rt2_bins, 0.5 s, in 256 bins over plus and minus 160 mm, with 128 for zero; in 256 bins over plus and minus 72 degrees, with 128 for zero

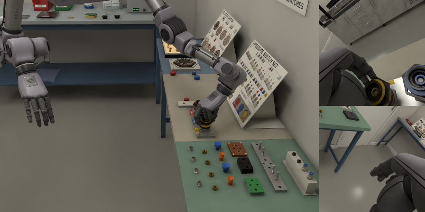R 351 -300 214, 0 0 -100, 100 0 0, 96, tips 15 -12 123, 26 105 124, 5 106 125, -16 106 122, -40 102 103. L 503 302 64, 0 0 -100, 22 98 0, 52, tips 15 -13 125, 24 -81 125, 5 -80 125, -12 -42 56, -28 -39 51. Base. Camera 1361 -521 781, -72 49 -49, 56 83 1

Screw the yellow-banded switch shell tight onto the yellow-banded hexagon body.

0 128 128 128 128 128 128 0 128 128 128 128 128 128 128 128 128 128 128 128 128 128 128 128 128 130 128 128 218 87 128 130 128 129 126 128 128 126 128 128 130 135 128 130 134 128 128 128
